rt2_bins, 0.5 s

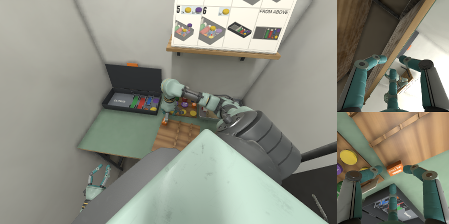R 410 -349 893, 3 3 -100, 42 91 4, 54, tips 0 -35 147, 30 17 147, -30 18 147. L 439 111 777, 66 -75 0, 66 58 49, 33, tips 0 25 147, 21 -12 147, -22 -12 147. Base. Head -42 52. Camera 80 -51 1503, 46 -41 -79, -67 -74 0

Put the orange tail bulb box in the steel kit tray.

0 126 137 127 124 132 125 159 128 128 128 128 128 128 128 128 128 128 128 128 128 128 128 195 128 128 128 128 128 128 128 128 128 128 128 128 128 128
